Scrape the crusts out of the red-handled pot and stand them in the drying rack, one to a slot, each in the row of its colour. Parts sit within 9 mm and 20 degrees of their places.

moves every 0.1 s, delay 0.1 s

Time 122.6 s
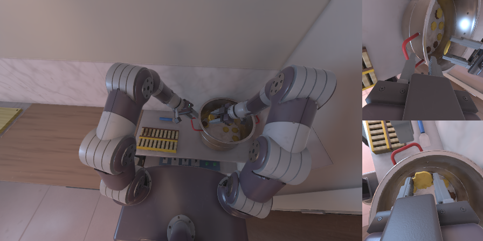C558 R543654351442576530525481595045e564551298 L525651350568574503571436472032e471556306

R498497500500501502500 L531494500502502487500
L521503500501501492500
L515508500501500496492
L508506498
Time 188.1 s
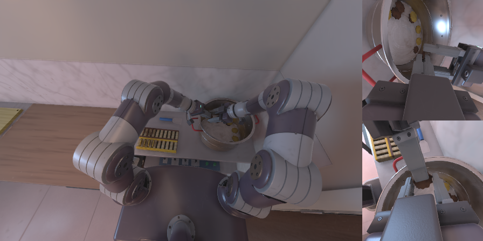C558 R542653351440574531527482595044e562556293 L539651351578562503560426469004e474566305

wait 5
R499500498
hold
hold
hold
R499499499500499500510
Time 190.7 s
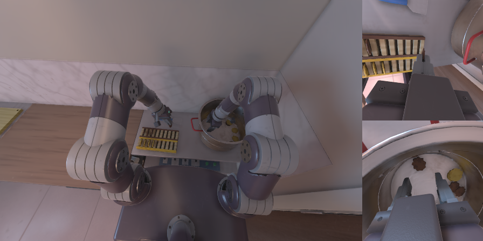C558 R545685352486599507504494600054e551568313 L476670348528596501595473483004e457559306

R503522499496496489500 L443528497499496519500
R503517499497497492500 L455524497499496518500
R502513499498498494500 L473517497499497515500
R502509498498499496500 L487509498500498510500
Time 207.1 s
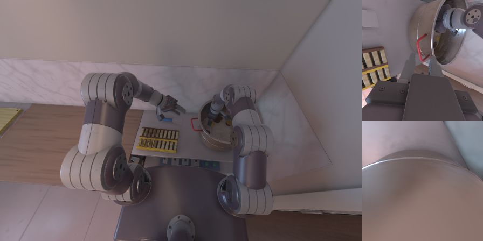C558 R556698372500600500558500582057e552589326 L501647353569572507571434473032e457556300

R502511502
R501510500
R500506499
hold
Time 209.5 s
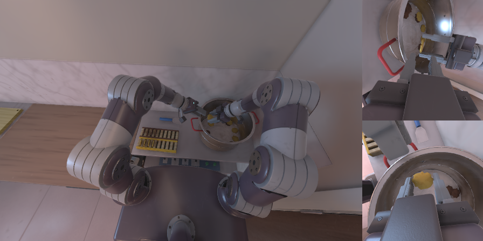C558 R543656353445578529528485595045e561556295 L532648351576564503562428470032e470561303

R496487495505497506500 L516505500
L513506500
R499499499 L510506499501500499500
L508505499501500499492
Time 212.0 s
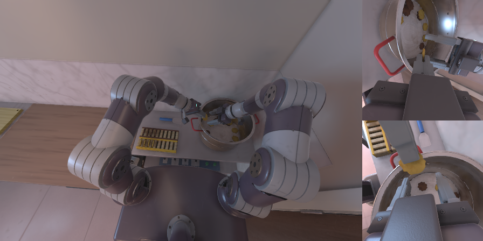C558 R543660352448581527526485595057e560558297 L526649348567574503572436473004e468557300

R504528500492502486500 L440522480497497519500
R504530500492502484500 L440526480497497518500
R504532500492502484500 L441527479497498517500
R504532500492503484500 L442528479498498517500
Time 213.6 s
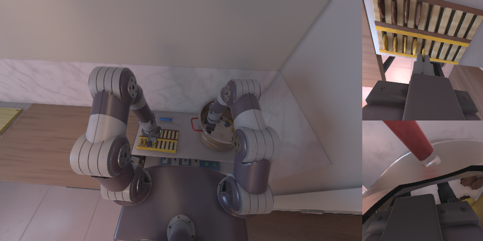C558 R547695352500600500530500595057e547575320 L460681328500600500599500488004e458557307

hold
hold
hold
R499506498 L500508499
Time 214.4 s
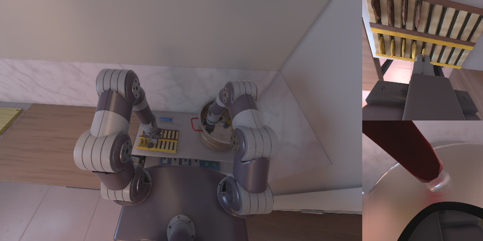C558 R547701352500600500530500595057e546581322 L460688328500600500599500488004e459564313

R500511499 L500515498
R500505499 L500508499
R500501499 L500502499
hold
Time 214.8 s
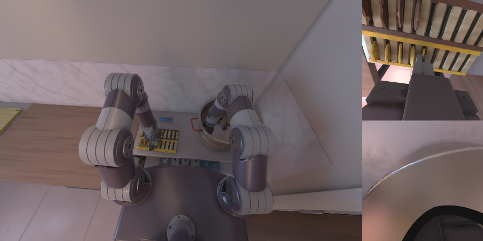C558 R547705352500600500530500595057e546583323 L460694328500600500599500488004e459568315

R500500499500500500485 L500499499500500500510
L500499499500500500509
hold
hold
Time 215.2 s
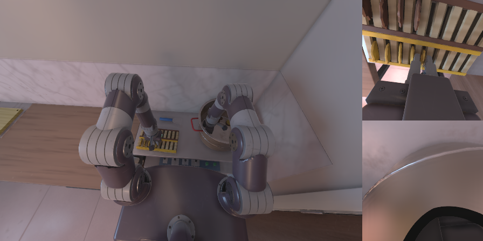C558 R547705352500600500530500595045e546584323 L460694328500600500599500488013e459567315

hold
hold
R500494500501499501500 L504493500500500498500e499495496
R499487500501499502500e501496499 L508487502500501495500e497492487
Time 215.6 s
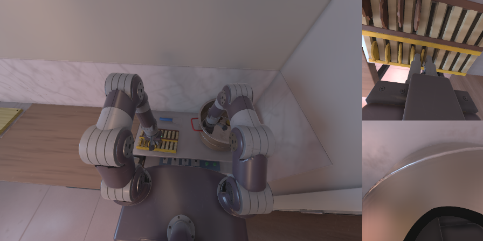C558 R547704352500600500530500596045e547583323 L460693328500600500599500488013e459567315

R499480499502499505500 L517482504501502491500
R498472498505499509500 L531477507501503485500
R497464499507499512500 L544473511501504482519
R496461499507498514500 L552471515502503482500
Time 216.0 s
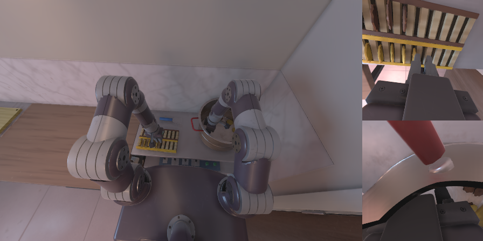C558 R546694352490599506528497596045e551572317 L470684331517599501597483485015e459563303

R496459499507497515500 L556470518502503483500
R496457499508497516500 L557469518501503484500
R495456499509498517500 L556468517501503485500
R495455498509498517500 L555467517502503485500
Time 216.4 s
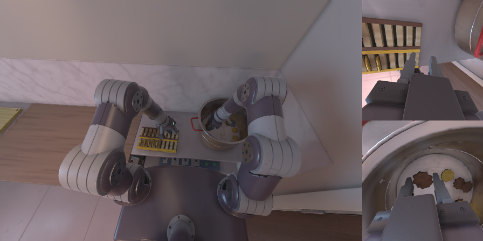C558 R544676352468593517526491596045e557562304 L494672338539592502590462480032e463560300

R496457498509497517500 L555467517502502485500
R496460498509497516500 L554466517502502485500
R496466499508498514500 L553465517502503483500
R497474498505499511500 L552464516503503480500
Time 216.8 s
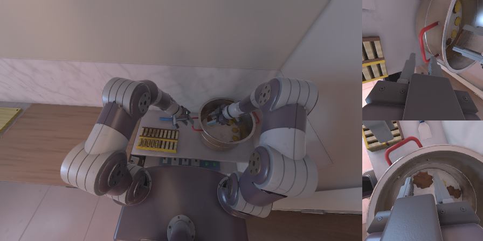C558 R542658352447580528526484595045e561556295 L518657346558582502580445475032e468560300

R498483498503499507500 L545471513504503480500
L533485507503502483500
L522498503502501488500
R499499499500500501500 L517506501
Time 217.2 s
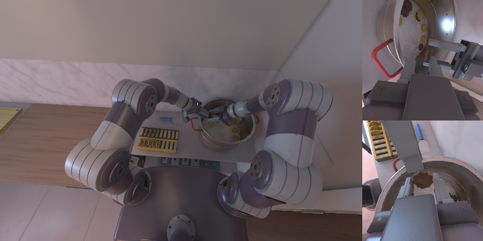C558 R542652352441574531527482595045e562555293 L535648351576564503562428470032e471565302

R499499499 L511508499500500498492
hold
L500501499500500500500
hold
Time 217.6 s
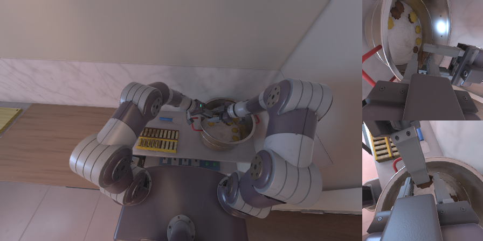C558 R542652352440574531527482595045e562555293 L539650351579562503560426469024e473567303

L499500499500500500476
hold
hold
hold
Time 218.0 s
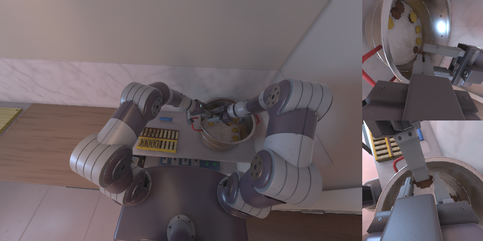C558 R542652352440574531527482595046e562556293 L539651351578562503560426469004e473567304

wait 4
R499499499 L499499499
hold
hold
R499499499500500500510 L499499498
hold
L499499499
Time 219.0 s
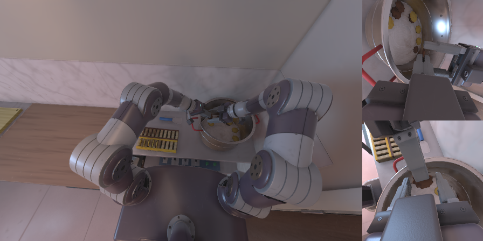C558 R542652352440574531527482595056e562556293 L539651351578562503560426469004e473567303

hold
R500502501500500498503 L495497499500500501500
R502506503499499495500 L488492498500500502500
R504512505497499493500 L476492498499499507500
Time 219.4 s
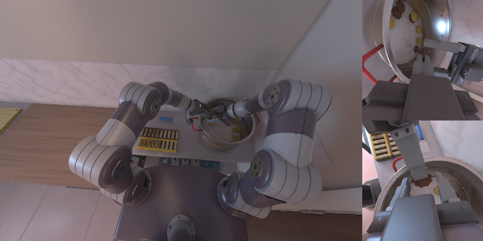C558 R542654352442576530525482595059e561556294 L537649351577563503561427470004e471566302

R506518507495499490500 L463495497497498515500
R507522509495499487500 L451502496496497520500
R509525511494499485500 L443512495496497521500
R510528512494499484500 L440520495497497520500
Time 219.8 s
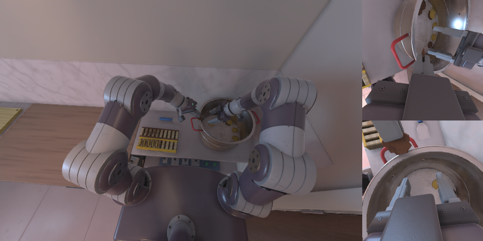C558 R546663356456587522521486597059e560560301 L517651350560580502578443475004e466558299

R511530514494498484500 L440526495497497518500
R511531515494498484500 L441528496497497517500
R511530515494498485500 L441529496498497517500
R511529515495498486500 L441529496499497517500
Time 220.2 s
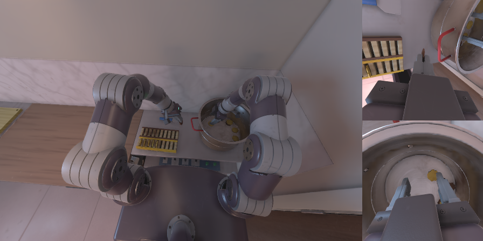C558 R551677363476597511515492599059e557568312 L492662348538592501591463481004e461558301

R511528514495498487500 L442529496498497517500
R511526513495498488500 L445530497498497518500
R510524511496498489500 L450529498499497519500
R507521507497498491500 L461524498500497518500
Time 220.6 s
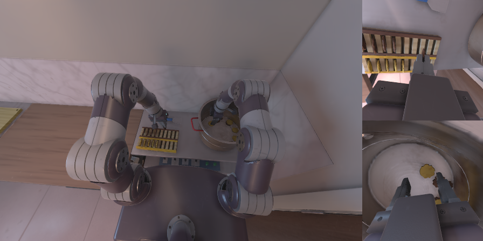C558 R556689369493600503511498599059e554579321 L469675347514599500598486486004e458561307

R505515503498499493500 L477517498500497514500
R503509501498499496500 L489510499500498509500
R501503500
R500500499500500499500
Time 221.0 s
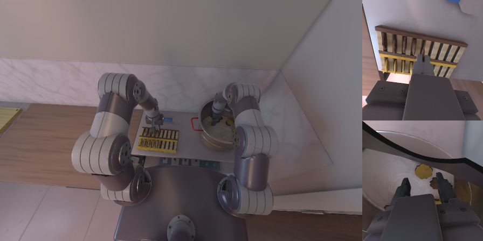C558 R557694370500600500509500600059e553585324 L462680347500600500599500489004e459564310

hold
hold
L500500499
hold
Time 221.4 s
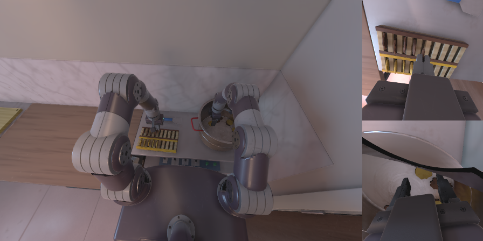C558 R557694370500600500509500600059e552584324 L462680347500600500599500488004e459564310

hold
hold
L500500498
hold
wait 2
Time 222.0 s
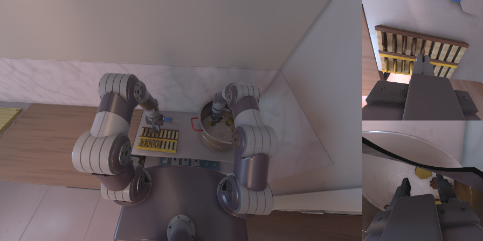C558 R557694370500600500509500600059e552584324 L462681347500600500599500488004e459564310

R499506500 L500507499
R499513501 L500516499
R499517501 L500520499
R499516501 L500520499
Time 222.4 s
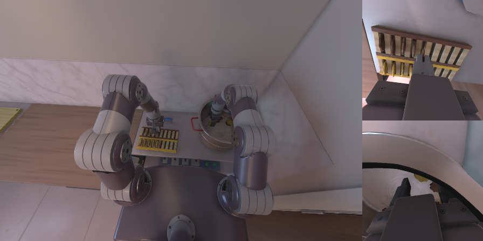C558 R557699371500600500509500600059e552589325 L462687347500600500599500488004e459568313

R499514500 L500518499500500501500
R500511498 L500514499
L500508499
R500501499 L500502499
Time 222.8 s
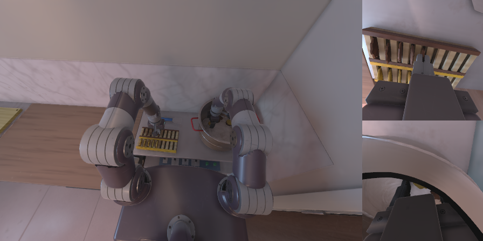C558 R556704371500600500509500600059e552592326 L462693347500600500599500488004e460573316

hold
R500499499500500500482 L500499499500500500510
hold
hold
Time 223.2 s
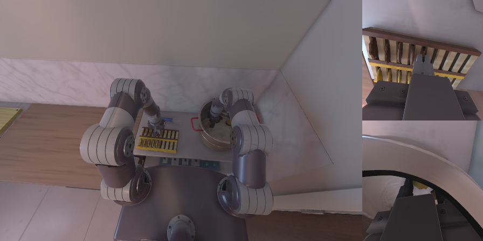C558 R556704371500600500509500600045e552593326 L462693347500600500599500488014e460573316

hold
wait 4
L500498499
hold
hold
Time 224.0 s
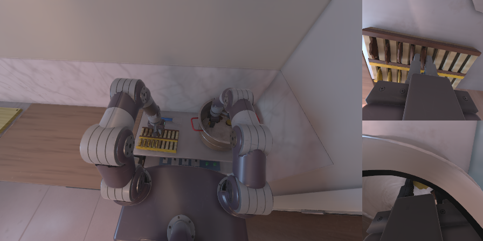C558 R556704371500600500509500600045e552593326 L462693347500600500599500488014e460573316

hold
R499491498502500503500 L504492500500501497500
R497482496503501506500 L511484500501502493500
R494472492504502509500 L523477500501503487500
R491467487505502512500 L536474500501503483518
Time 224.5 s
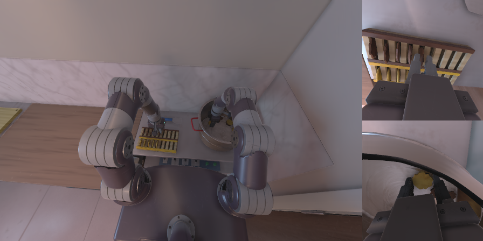C558 R555699370494600503510498599045e554585323 L466689347507600500599493487014e459569313

R490462484506502513500 L547471502501503482500
R489460483506503514500 L554469502501504483500
R488458482506503515500 L556468503502504484500
R488458482506502516500e509469474 L556468503502503485500
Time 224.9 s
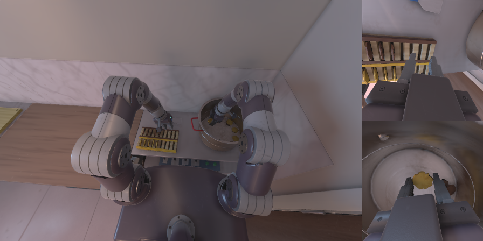C558 R551683364476596514516490598045e558570312 L486676348531595501594470481032e463564307

R487457481506501517500 L556467502501502485500
R487457482506502517500 L556466502501502484500
R488459483506502517500 L555466502502503484500
R489461484506501517500 L554464502503503483500
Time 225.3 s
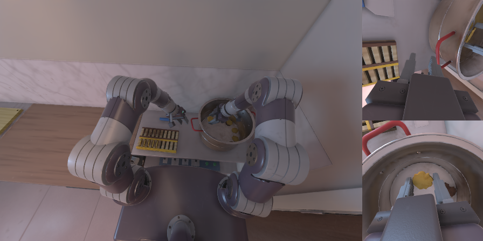C558 R545665356455586524522485596045e561559300 L510663350550586502584451477032e468562303

R490468487506501514500 L553464501503503480500
R492477491504500511500 L549467501503504479500
R496488495502500506500 L537479501503503482500
R498496498 L525493501503502486500
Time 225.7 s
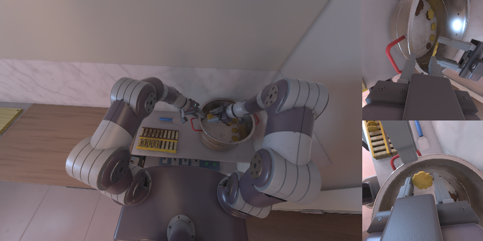C558 R542653352441575531526482595045e562556294 L532649351571570502567432471032e471563302

R499499499500500501500 L517504500502501491500
L513508499500500496492
L508506499
hold
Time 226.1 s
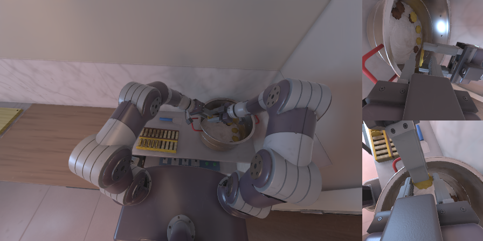C558 R542653352440574531527482595045e562556293 L539651351578562503560426469024e473568304

hold
L499499499500500500476
R499499499
hold
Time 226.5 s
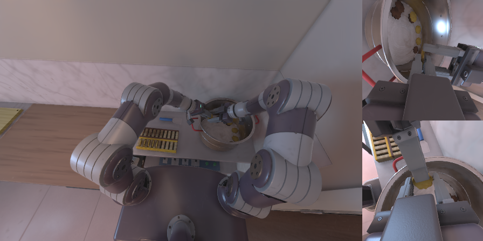C558 R542653352440574531527482595045e562556293 L539651351578562503560426469004e473568304

hold
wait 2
R499499499500500500510
hold
hold
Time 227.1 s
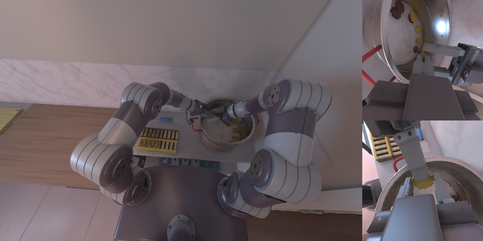C558 R542653352440574531527482595056e562556293 L539651351578562503560426469004e473568304

hold
R502501499499501499500 L495497498500500501500
R507506500496504498500 L487492497500500502500
R514512501492508497500 L476491495499499507500
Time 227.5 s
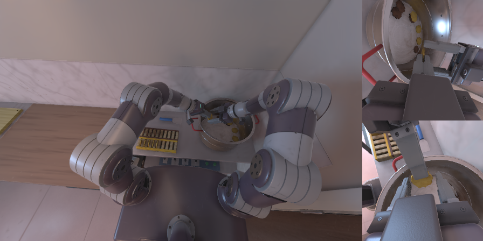C558 R543655352442576530529485594056e562556294 L537650351577563503561427470004e472566303

R521519502487512495500 L464495492497498515500
R526525502484515493500 L454502487496497520500
R530528504483518492500 L446511482497497522500
R532530505483521491500 L443518479497498521500
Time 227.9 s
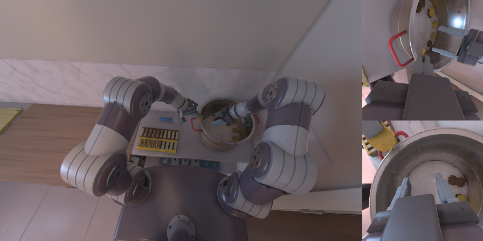C558 R554665353454586523548502588056e566560301 L518651346559581503579443475004e467557297

R533530505484522490500 L443523478497498519500
R535531505485522489500 L444527478497497517500
R537531505486523489500 L445529477498497517500
R537531504487523488500 L446530478498497517500
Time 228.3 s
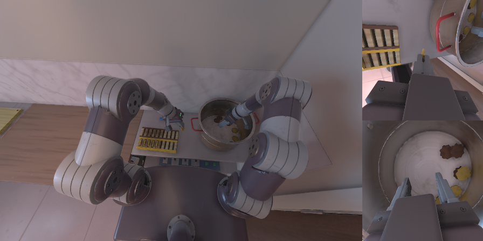C558 R570679355473595513575512565056e570568309 L495662337537593502591464480004e462554294

R538531503488524488500 L446531478498497517500
R536528503490523488500 L448531480498497517500
R530523501492522488500 L452530482498497518500
R521517500494518489500 L463526486499497517500
